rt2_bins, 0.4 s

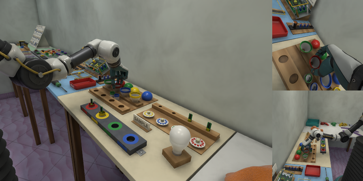R 627 -267 57, 0 0 -100, 99 16 0, 50, tips 15 13 125, 24 79 126, 6 78 125, -10 40 65, -21 39 59. Base. Camera -51 -738 372, 82 42 -39, 48 -88 4

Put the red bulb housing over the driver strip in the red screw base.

0 124 127 143 129 127 129 165 129 134 127 128 124 127 128 125 127 128 128 126 129 129 125 128 128 128
